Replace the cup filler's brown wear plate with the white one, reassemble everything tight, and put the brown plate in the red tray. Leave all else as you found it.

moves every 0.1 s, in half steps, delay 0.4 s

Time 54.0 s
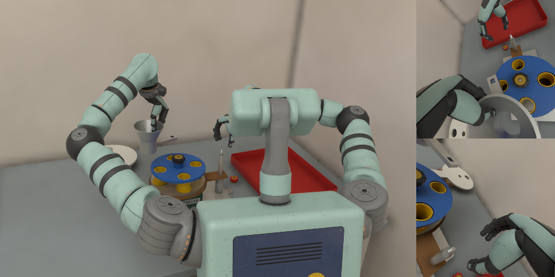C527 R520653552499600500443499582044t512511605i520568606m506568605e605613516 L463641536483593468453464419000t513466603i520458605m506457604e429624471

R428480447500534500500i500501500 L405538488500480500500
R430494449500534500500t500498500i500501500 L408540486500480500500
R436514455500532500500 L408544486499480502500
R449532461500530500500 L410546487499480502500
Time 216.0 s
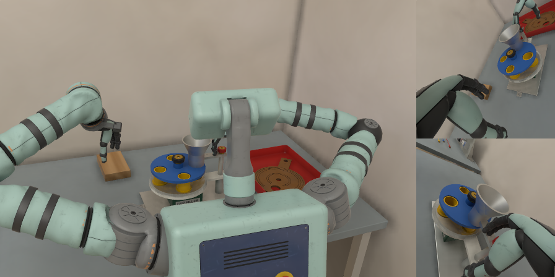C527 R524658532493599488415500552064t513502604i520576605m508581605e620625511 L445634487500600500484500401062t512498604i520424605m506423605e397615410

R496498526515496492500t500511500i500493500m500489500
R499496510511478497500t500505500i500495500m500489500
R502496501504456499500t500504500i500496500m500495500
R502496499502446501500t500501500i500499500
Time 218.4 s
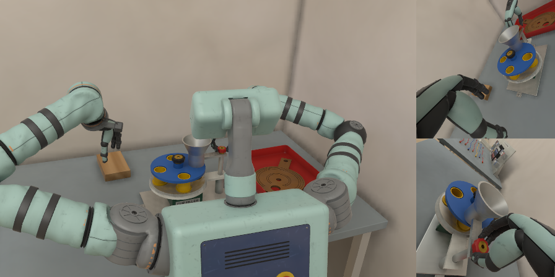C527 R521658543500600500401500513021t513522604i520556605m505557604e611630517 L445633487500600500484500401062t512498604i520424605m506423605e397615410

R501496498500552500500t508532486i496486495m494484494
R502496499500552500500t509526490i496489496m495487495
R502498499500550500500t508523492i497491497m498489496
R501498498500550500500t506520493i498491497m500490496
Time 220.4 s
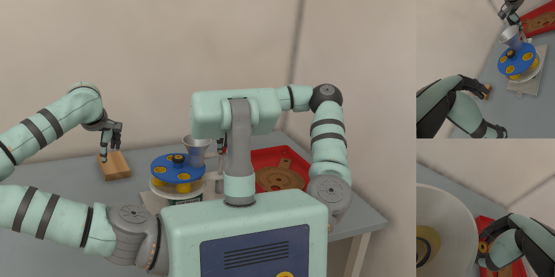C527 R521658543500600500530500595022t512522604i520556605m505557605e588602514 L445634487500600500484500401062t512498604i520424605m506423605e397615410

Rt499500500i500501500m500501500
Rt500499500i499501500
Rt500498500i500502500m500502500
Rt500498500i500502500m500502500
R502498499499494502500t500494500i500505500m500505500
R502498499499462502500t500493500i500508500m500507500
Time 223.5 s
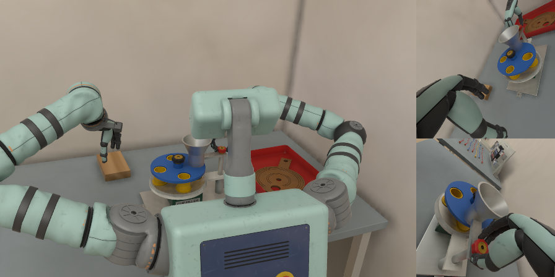C527 R521658543499600500401499513022t513521604i520555605m505557605e612630517 L445634487500600500484500401062t512498604i520424605m506423605e397615410

R499496498500544500500t502534484i498481493m503485493
R500496494500546500500t502529488i495486495m499487494
R499498498500546500500t503522493i496490497m500490496
R500498500500546500500t505516496i497493498m500492497
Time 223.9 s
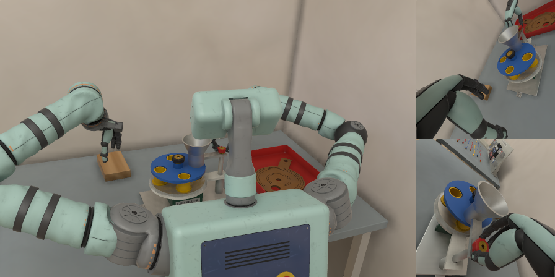C527 R521658543499600500402499519020t514523604i519557605m502555604e612630517 L445633487500600500484500401062t512498604i520424605m506423605e397615410

R502496501498546499500t506514497i498495499m500494498
R502496501498546499500t506513497
R502498499500546500500t506516495i498493498m500493498
R502498499500544500500t507521493i497491497m500491497
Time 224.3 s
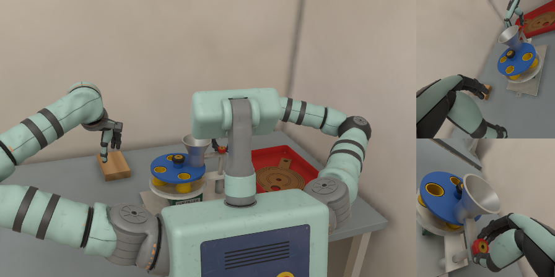C527 R521658543500600500414499551021t509522604i521555605m505557605e613625515 L445633487500600500484500401062t512498604i520424605m506423605e397615410

R502498499500528500500t507525491i497489496m499489496
Rt508527490i497487496m499487495
R502496499t508528489
Rt509528488i497486495m500486494
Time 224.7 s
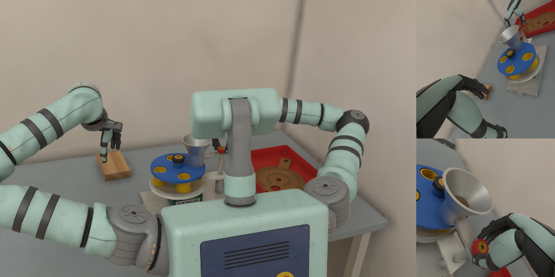C527 R521658543500600500436500577022t510522604i521556605m505557605e610620515 L445634487500600500484500401062t512498604i520424605m506423605e397615410

R502498501500504500500t509528489m500487495
R502498499500520500500t509527490i497487496
R502496499500538500500
R502498499500546500500t510525491i497488496m500488496
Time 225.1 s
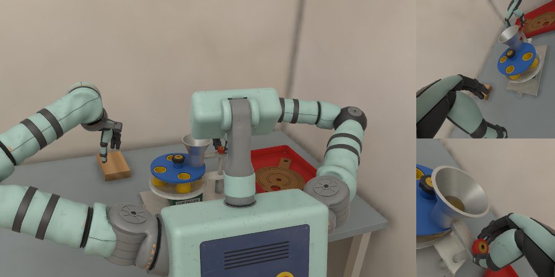C527 R521658543500600500446500584021t510522604i521555605m505557605e609618515 L445634487500600500484500401062t512498604i520424605m506423605e397615410

R502498499500546500500t510524492i497489496m500489496
R502496499500546500500t511522492m500489496
R502498499500544500500t511521493i497490497m499490496
R502498499500530500500t512521493
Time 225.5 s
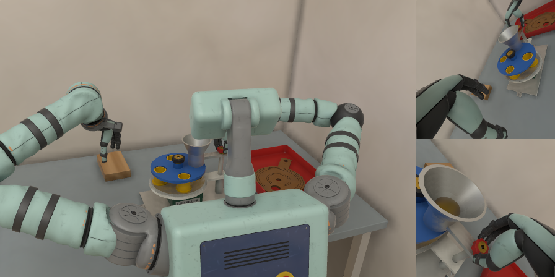C527 R521658543500600500462500593021t510522604i521555605m505557605e606616516 L445634487500600500484500401062t512498604i520424605m506423605e397615410

R502496499t513522492m499489496
Rt514524492i498488497
Rt514524491i498488496
R501498498500504500500t514525491m499488495
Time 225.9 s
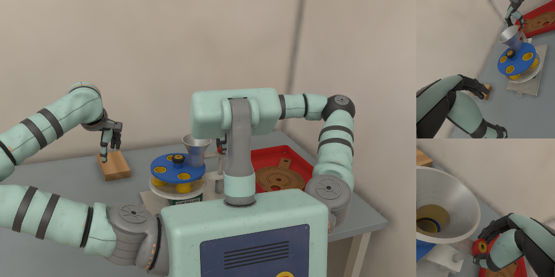C527 R521658543500600500493500600022t508522604i520556605m506557605e599610516 L445634487500600500484500401062t512498604i520424605m506423605e397615410

R501498498500522500500t514524491
R501496498500540500500t515524491
R499496498500546500500
R499496498500544500500t516525491i497487496m499490497
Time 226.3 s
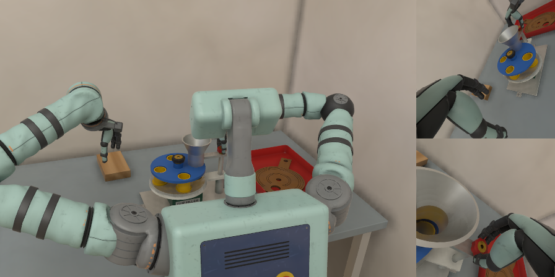C527 R521658543500600500495500600022t509522604i520556605m506557605e598609516 L445633487500600500484500401062t512498604i520424605m506423605e397615410

R499496498500530500500
hold
hold
Rt501519493m501488495
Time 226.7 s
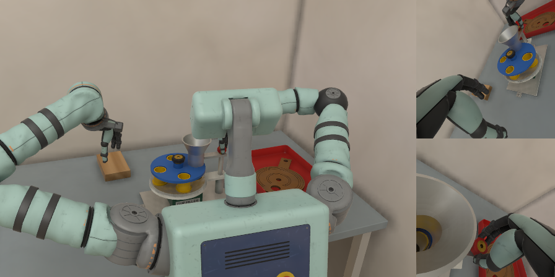C527 R522658543500600500521500598021t509522604i521556605m505556604e592605515 L445633487500600500484500401062t512498604i520424605m506423605e397615410

Rt496510496i498492497m501491496
R506498495t496501500i500498499m500498499
Rt497497501i500501500m499501500
Rt498497501i500502501m499502501
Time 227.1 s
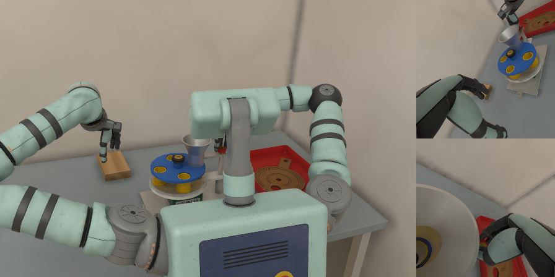C527 R521658543500600500530500596013t526530602i519554605m504556605e588602514 L445634487500600500484500401062t512498604i520424605m506423605e397615410

Rt498496500i500502500m500502500
Rt498496500i500502500m500503500
R503498497500494500500t496492501i500506500m500506500
R503496497500462500500t491488501i500509500m501507500
R502496499499428502500t489489501m501504500
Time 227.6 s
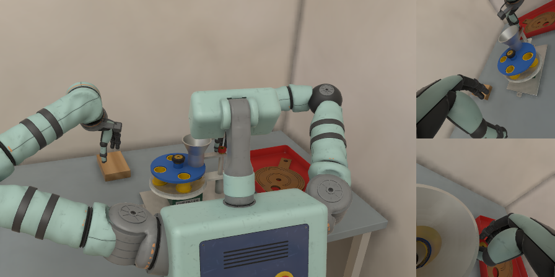C527 R521658543500600500530500595018t526526603i520557605m504558605e588602514 L445634487500600500484500401062t512498604i520424605m506423605e397615410

R504498499499414502500t492494501i500503500
R504498499500412500500
R502498499500410500500t498500500i500499500
R502496499501416502500
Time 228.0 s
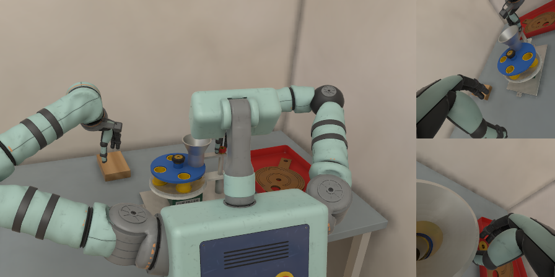C527 R521658543500600500518500598031t522519604i520562605m504563605e591604515 L445634487500600500484500401062t512498604i520424605m506423605e397615410

R502496501501448502500
hold
hold
R501496498500500500500t499503500i500497500m500497500
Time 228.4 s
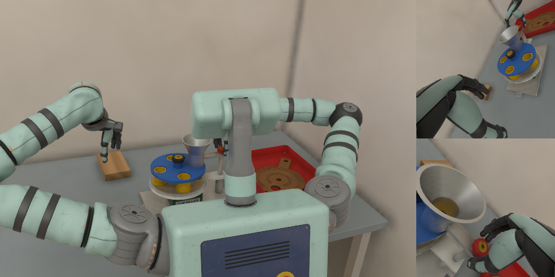C527 R521658543501600499454501589040t514513605i520566605m505565605e607617516 L445633487500600500484500401062t512498604i520424605m506423605e397615410

Rt499508500i500492500m500491500
Rt500503500i500496500m500497500
R501498496t501514498i499494499m500494498
Rt500501500i500498500m500498500
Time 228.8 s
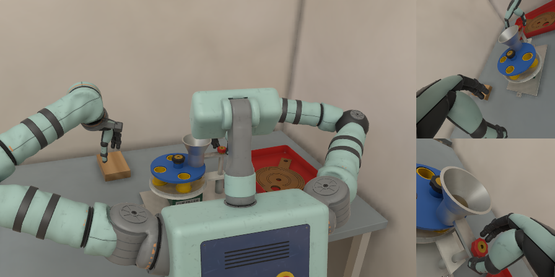C527 R521658543500600500435500576039t513513604i520565605m505565605e610621515 L445634487500600500484500401062t512498604i520424605m506423605e397615410

Rt500498500i500495500m500495500
Rt501510498i500495499m500496499
Rt504530488i498486495m500487494
Rt506544476i497478491m499480489
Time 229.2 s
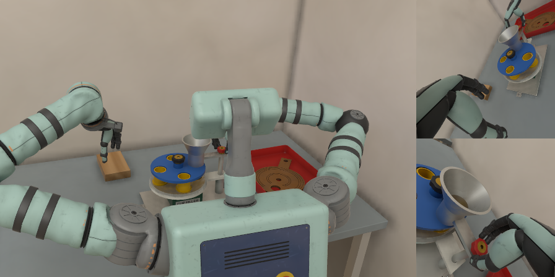C527 R521658543500600500435500576028t513519604i520559605m505559605e610621515 L445634487500600500484500401062t512498604i520424605m506423605e397615410

Rt507545473i497477491m499479489
R501496498500502500500t508545473i497476490m499478489
R500496500500520500500t508543474
R501496498500540500500t507541477i496478491m499479490
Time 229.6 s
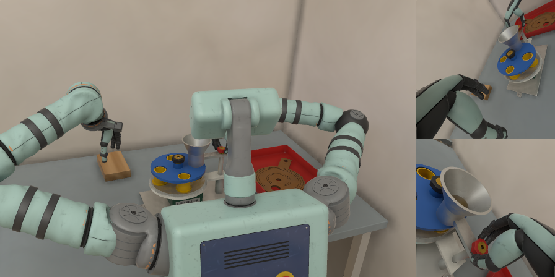C527 R521658543500600500435500576023t512521604i520556605m505556605e610621515 L445634487500600500484500401062t512498604i520424605m506423605e397615410

R499496496500548500500t506536482i493484494m497482492
R497496497500548500500t507530488i493488496m495485494
R501496498500550500500t509523492i496491497m495489496
R502496499500546500500t513517495i497495498m497491497
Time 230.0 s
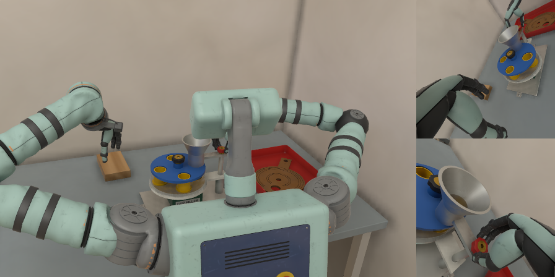C527 R522658543500600500440500580020t512522604i525554604m508556605e610620515 L445633487500600500484500401062t512498604i520424605m506423605e397615410

R504498499500528500500t513514497i497496499m499492498
Rm499490497
R506496500500504500500t512520494i498493498m499488495
Rt511525491i498489497m499486494
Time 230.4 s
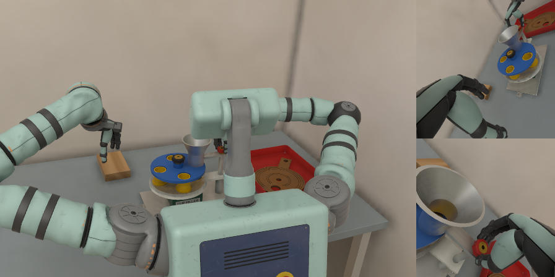C527 R521658543500600500473500596021t506522603i521554605m506558605e603614516 L445634487500600500484500401062t512498604i520424605m506423605e397615410

Rt511527490i497488496m499485494
Rt509521493i498491497m499489496
R504498499t503507499i499497499m500496499
R504500499t500499500i500501500m500501500
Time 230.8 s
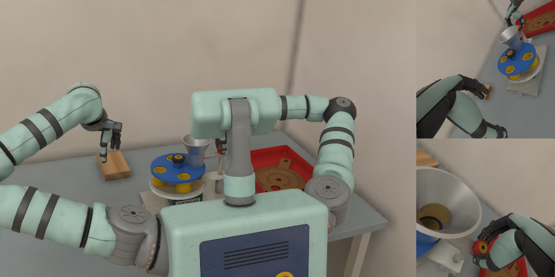C527 R521658543499600500485500599022t509522604i521555605m506558605e600612516 L445634487500600500484500401062t512498604i520424605m506423605e397615410

Rt500498500i500502500m500502500
R502498499t501498500i500502500m500502500
Rt501498500i499502500m500502500
R502492499t502494500i499506500m500505500
R502474499t503493500i499508500m500505500
R505454497500498500500t503498500i499503500m500501500
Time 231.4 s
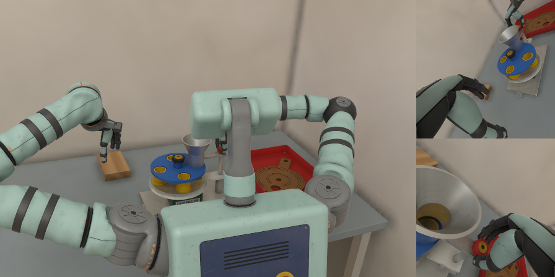C527 R521658543500600500485500599026t508520604i522557605m506559605e600612516 L445634487500600500484500401062t512498604i520424605m506423605e397615410

R519440491500494500500t502496500i500505500m500504500
R539434489500492500500t501498500i500502500m500503500
R564442484500490500500t501494500i500506500m500506500
R584454480500488500500t500498500i500502500m500502500
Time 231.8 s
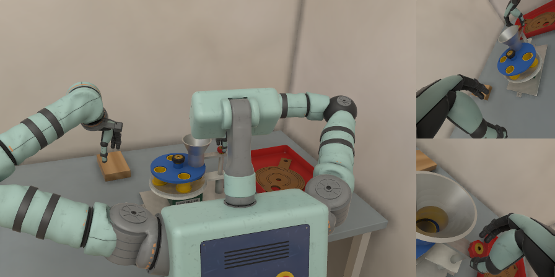C527 R521654543500600500485500599037t511514604i520564605m506564605e600611516 L445634487500600500484500401062t512498604i520424605m506423605e397615410

R592466478500486500500t500494500i500506500m500506499
R594474479500486500500t500498500i500502500m500502500
R594480479499488498500t500494500i500506500m500506500
R591482478499488498500t500498500i500501500m500501500
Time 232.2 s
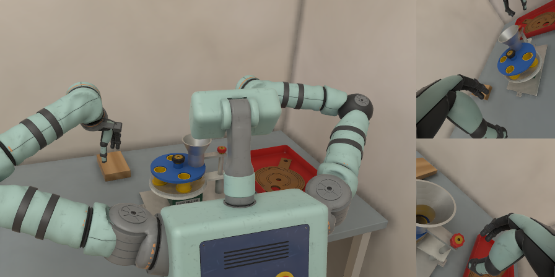C527 R531642540499600500479500598044t512511604i520568605m506568605e609607510 L445634487500600500484500401062t512498604i520424605m506423605e397615410

R573488481500490500500t500495500i500505500m500505500
R552492487500494500500
R527496494499496498500
hold
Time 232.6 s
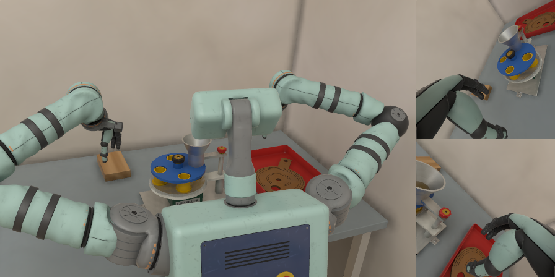C527 R551637536500600500469499595053t512507604i520572605m506572605e628610498 L445633487500600500484500401062t512498604i520424605m506423605e397615410

R501498498
hold
hold
hold
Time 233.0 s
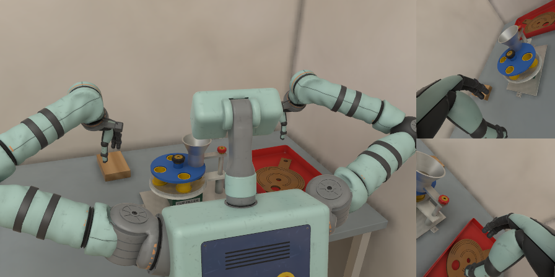C527 R561636534500600500464500593060t512503604i520576605m506576605e637613489 L445633487500600500484500401062t512498604i520424605m506423605e397615410

hold
hold
hold
hold
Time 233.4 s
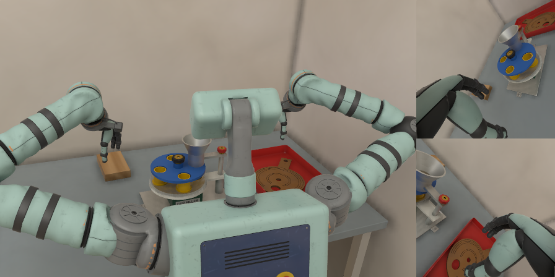C527 R561636534500600500464500593060t512503604i520576605m506576605e637613489 L445633487500600500484500401062t512498604i520424605m506423605e397615410

hold
hold
hold
hold
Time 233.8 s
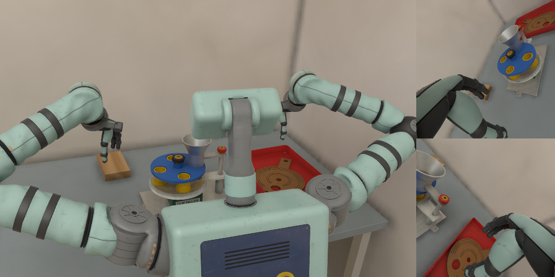C527 R561636534500600500464500593060t512503604i520576605m506576605e637613489 L445634487500600500484500401062t512498604i520424605m506423605e397615410

hold
hold
hold
hold
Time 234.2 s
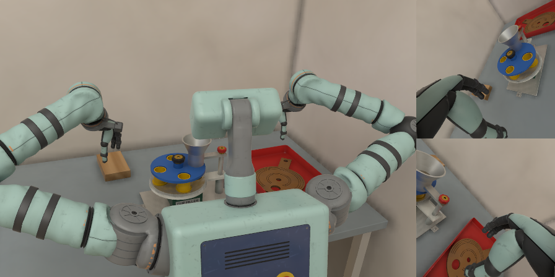C527 R561636534500600500464500593060t512503604i520576605m506576605e637613489 L445633487500600500484500401062t512498604i520424605m506423605e397615410

done
